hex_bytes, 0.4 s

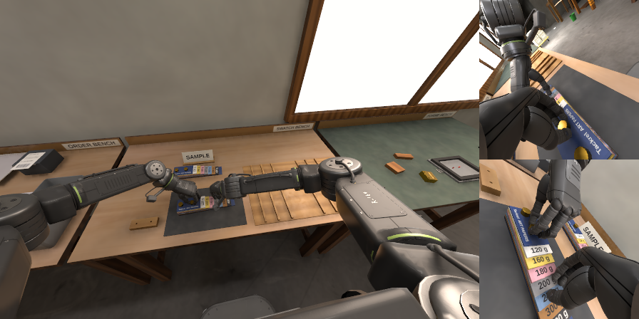R -93 598 366, -2 100 1, -68 -2 73, 14, tips 13 26 105, 18 52 105, 4 53 105, -11 54 102, -23 55 92. L -196 582 342, 1 100 0, -100 1 -3, 10, tips 14 -27 104, 20 -50 105, 4 -50 105, -9 -35 47, -18 -35 43. Base. Camera 626, 0 70 71, 100 0 0

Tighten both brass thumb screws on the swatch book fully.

800800800800800800C7F8008008007F48007FA7F47FE7FE8008008008008008008047FF80B7E9808B52FFF7F87AD7D37F88347EA7FE82B7F0800800800800800800800800800
